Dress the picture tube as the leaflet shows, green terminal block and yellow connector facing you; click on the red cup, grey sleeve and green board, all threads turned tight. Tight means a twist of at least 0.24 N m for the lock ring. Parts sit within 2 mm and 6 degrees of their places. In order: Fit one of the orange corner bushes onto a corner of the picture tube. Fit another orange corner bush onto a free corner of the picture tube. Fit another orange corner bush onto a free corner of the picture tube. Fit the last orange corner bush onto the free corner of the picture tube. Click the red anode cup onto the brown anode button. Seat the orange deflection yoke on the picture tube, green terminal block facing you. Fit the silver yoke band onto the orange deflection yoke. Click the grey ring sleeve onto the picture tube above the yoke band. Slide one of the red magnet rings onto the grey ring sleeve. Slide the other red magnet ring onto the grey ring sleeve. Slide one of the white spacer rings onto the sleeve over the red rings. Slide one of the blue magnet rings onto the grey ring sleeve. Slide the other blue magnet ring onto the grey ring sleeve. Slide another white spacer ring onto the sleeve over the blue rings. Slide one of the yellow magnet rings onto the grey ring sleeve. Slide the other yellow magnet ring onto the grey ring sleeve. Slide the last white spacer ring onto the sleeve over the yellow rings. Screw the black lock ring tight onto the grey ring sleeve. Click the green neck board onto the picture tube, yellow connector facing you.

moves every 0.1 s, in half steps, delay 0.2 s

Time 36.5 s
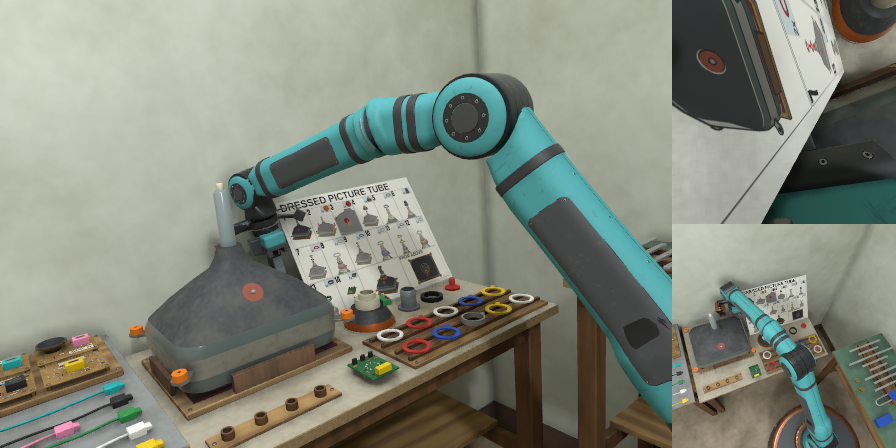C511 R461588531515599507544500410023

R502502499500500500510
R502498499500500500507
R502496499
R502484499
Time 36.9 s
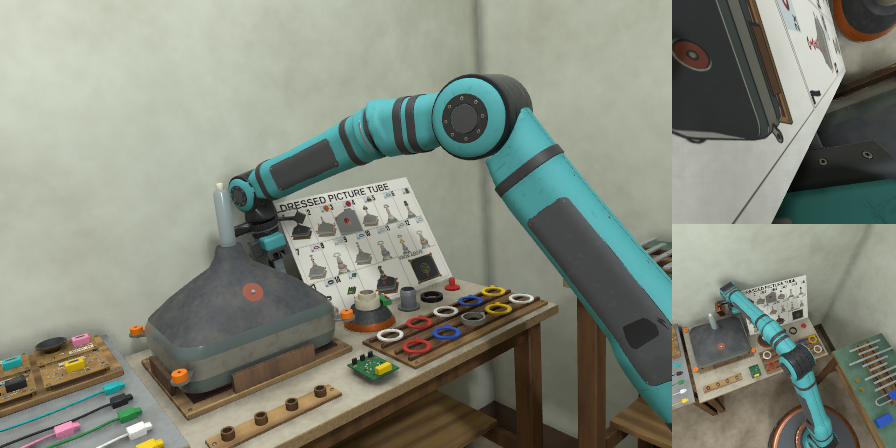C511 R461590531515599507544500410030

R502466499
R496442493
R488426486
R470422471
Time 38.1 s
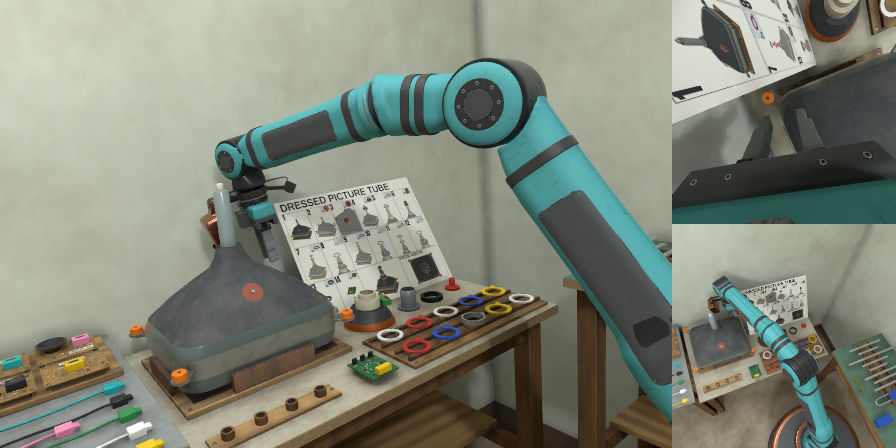C511 R463570520513599506545500411035

R630500445497496504500
R633504455496494505500
R638508468496494505500
R638512486496494505500
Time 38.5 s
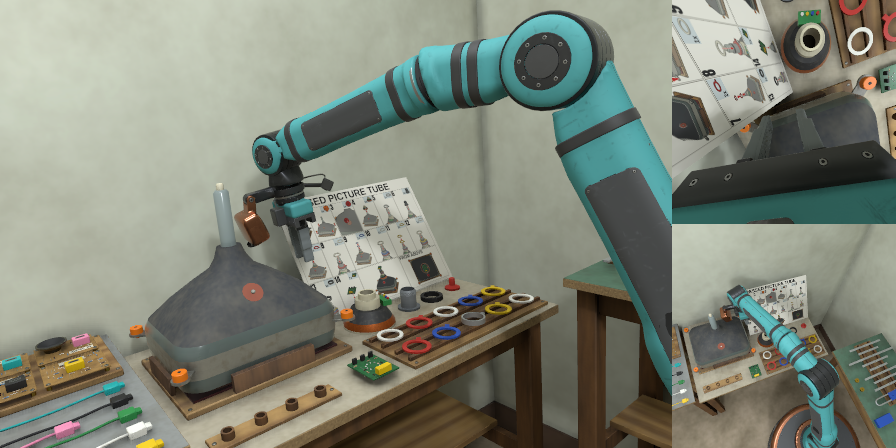C511 R484570511511599505547500412035

R638516502497494504500
R633522519497494504500
R630528534497494504500
R624532553498496505500
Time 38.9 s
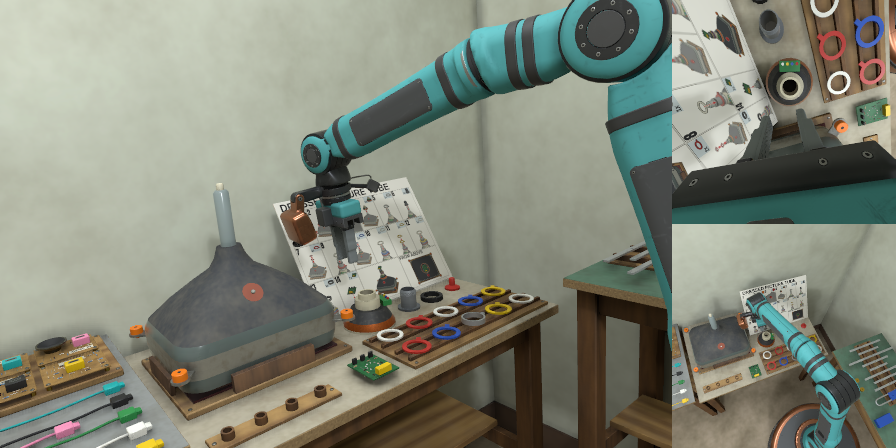C511 R507573510508600504551499414035

R618534566497496504500
R612536576497496504500
R607536579497494504500
R606538581497494504500
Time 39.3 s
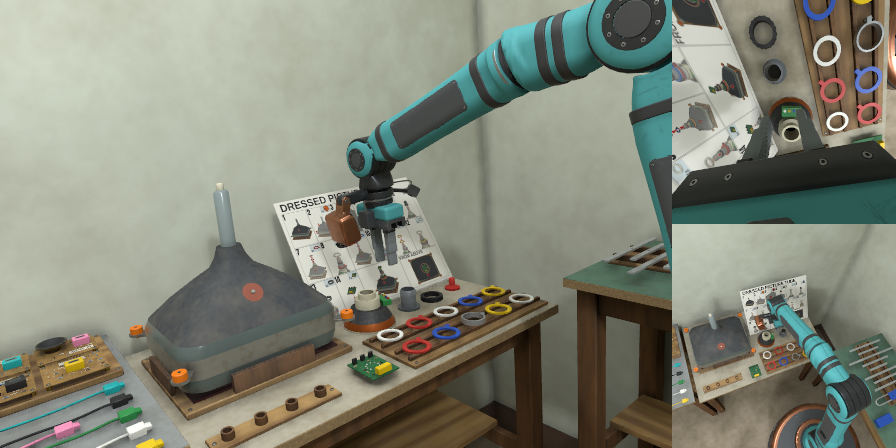C511 R529580522505600502553499415035

R605538584499494503500
R605538584499496503500
R605538584499496503500
R601538582500496504500
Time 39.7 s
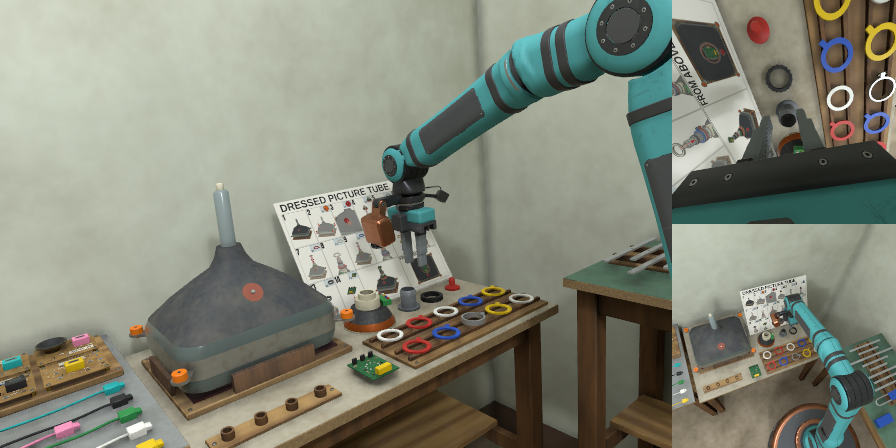C511 R544586535503600501556499417035

R597536577500496504500
R577536563499496503500
R556532545
R531526524500498500500
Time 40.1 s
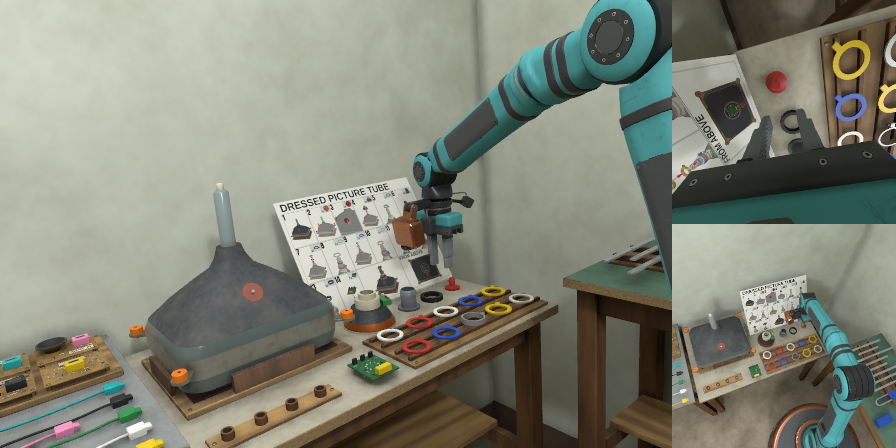C511 R560593548500600500558500418035

R515518510
hold
R499502498
hold
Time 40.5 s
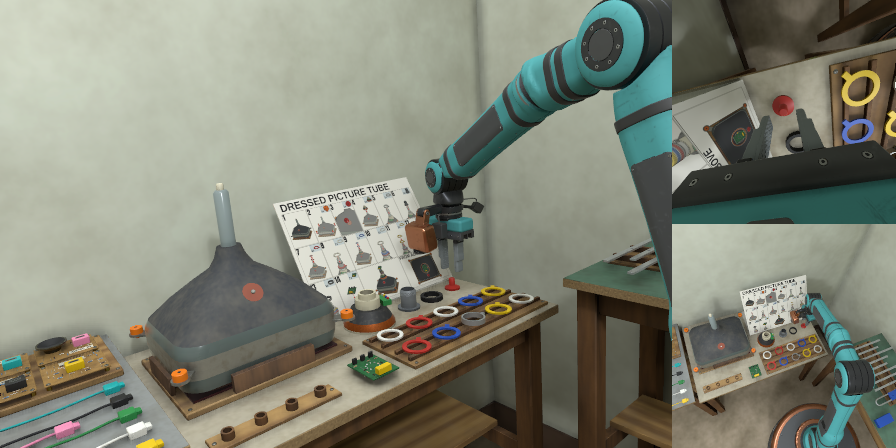C511 R564597551500600499558500419035

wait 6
R499498498
hold
hold
R499504498
R499514498
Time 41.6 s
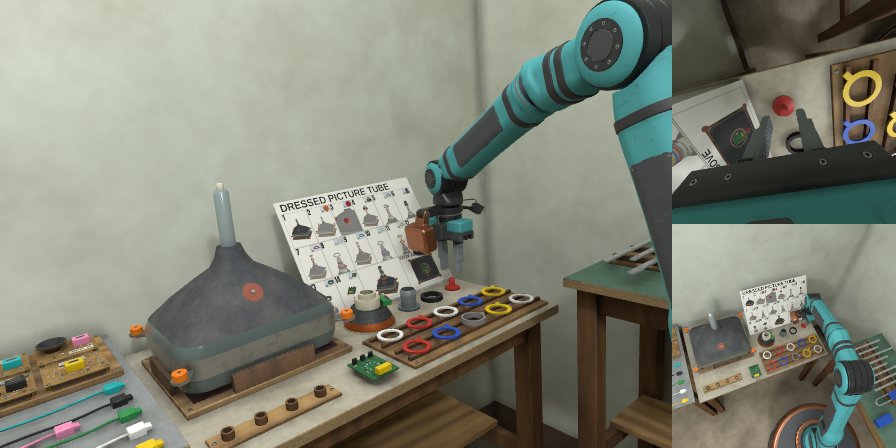C511 R564597551500600500558500419035

R499528498
R499540498
R499538498
R499530498
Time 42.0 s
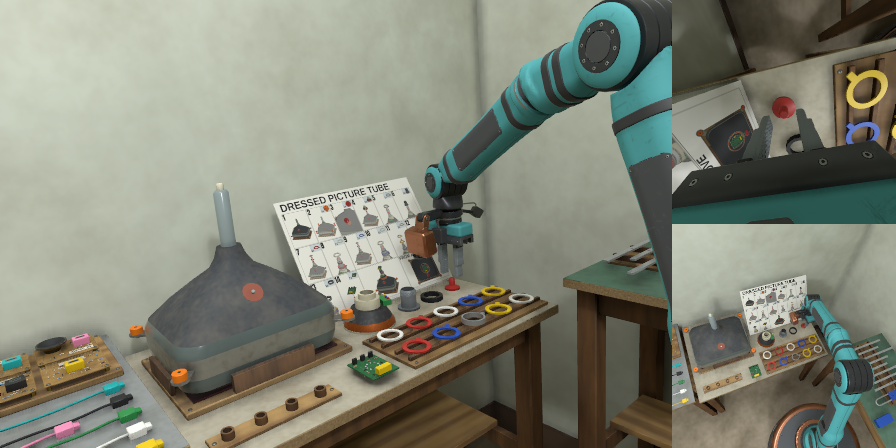C511 R563601551500600500558500419035

R501516497
hold
hold
R500496500500500500473
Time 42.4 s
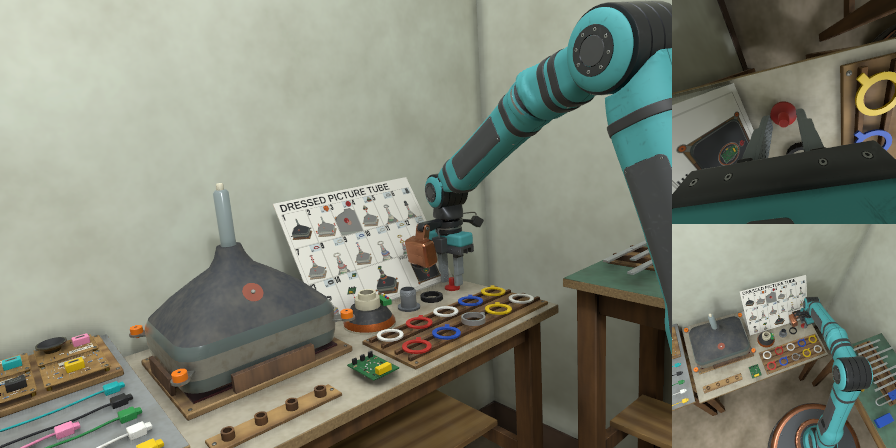C511 R563606551500600500558500419035

hold
hold
hold
hold
hold
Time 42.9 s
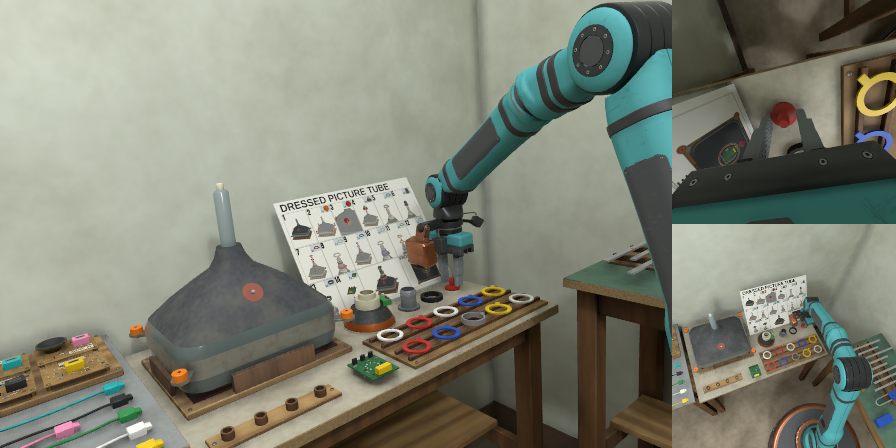C511 R563605551500600499558500419026

R499496498
R498486496
R493472490503500501500
R473458471506500503500
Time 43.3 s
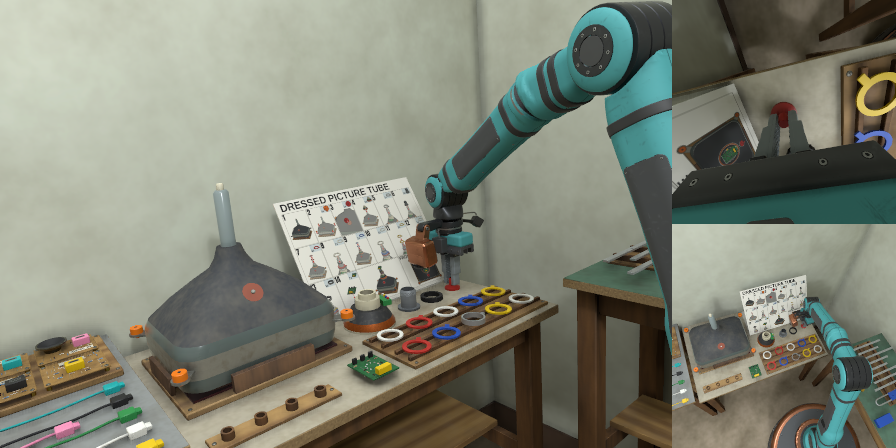C511 R563605551500600499558500419014

R449448448511500508500
R427446428515500510500
R414444417517500514500
R408448411517500514500
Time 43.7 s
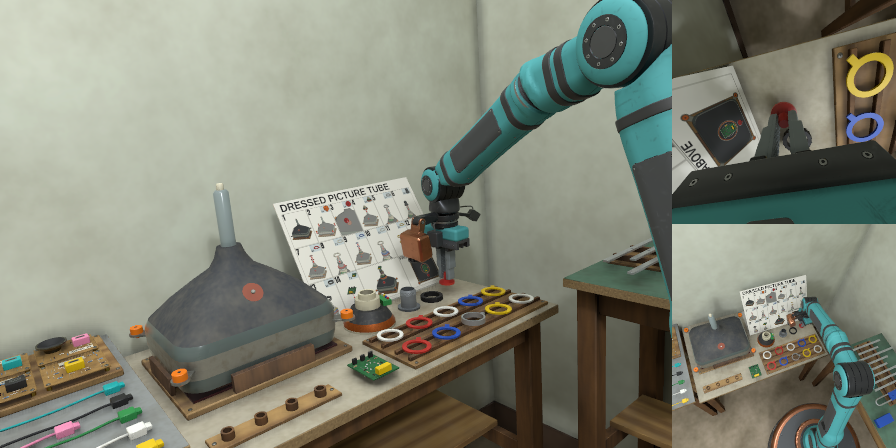C511 R556598545497600505558506419014

R406448407517500514500
R405448408517500514500
R405446406517500514500
R406446407518498513500
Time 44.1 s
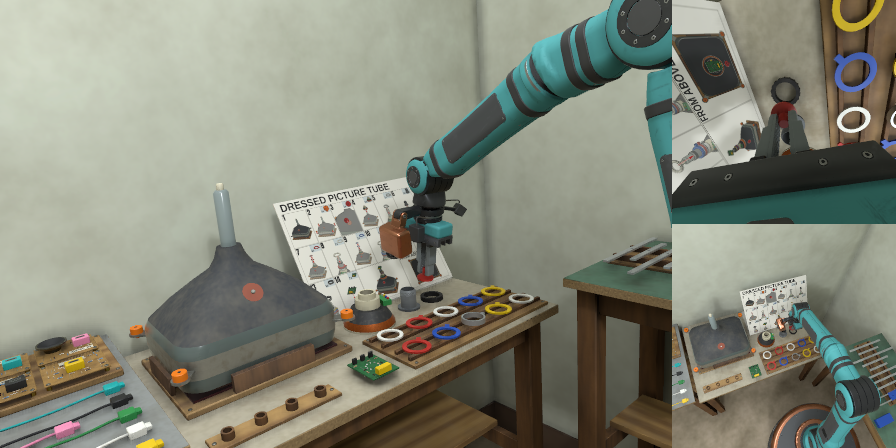C511 R541589530490598515557518420014

R406448407518498513500
R405450408517500514500
R405452406517500514500
R405454406518500516500
